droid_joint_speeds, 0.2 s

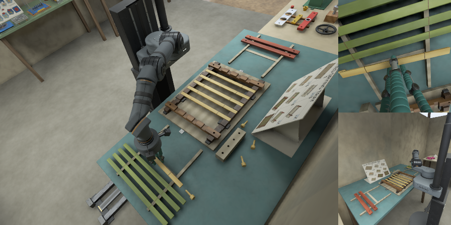R joints 10 49 68 42 -23 82 -19, 483 -463 34, 0 0 -100, -89 -46 0, 30. Torso joints 759. Base. Camera 898 -584 869, -53 33 -78, 70 69 -18

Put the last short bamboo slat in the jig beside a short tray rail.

[-0.65, 0.67, -0.40, 0.51, 0.06, -0.16, -0.01, 0.85, 0.000, 0.000, 0.000, 0.00]
